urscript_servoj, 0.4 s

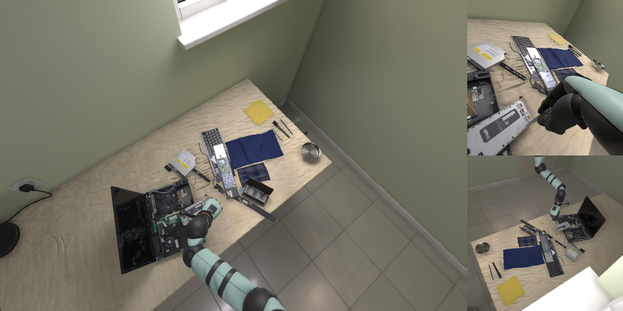R joints -23 2 76 59 -57 40, 397 6 873, 9 20 -98, 35 -92 -16, 0, tips 15 38 124, 21 53 125, 5 51 124, -12 43 55, -28 40 51. Torso joints 596. Base. Camera 246 -34 1777, 30 -22 -93, -59 -81 0
servoj([-0.3996, 0.0413, 1.3196, 1.0311, -0.9882, 0.6965])
rq_move(255)
set_thumb([0.015, 0.038, 0.124])
set_index([0.021, 0.053, 0.125])
set_middle([0.005, 0.051, 0.124])
set_ring([-0.012, 0.043, 0.055])
set_little([-0.028, 0.040, 0.051])
set_torso([0.596])
set_base([0.000, 0.000, 0.0000])

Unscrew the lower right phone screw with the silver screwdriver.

servoj([-0.3955, 0.0421, 1.2950, 0.9972, -0.9746, 0.7323])
set_thumb([0.016, 0.047, 0.121])
set_index([0.020, 0.045, 0.122])
set_middle([0.005, 0.049, 0.123])
set_ring([-0.012, 0.042, 0.056])
set_little([-0.027, 0.040, 0.051])
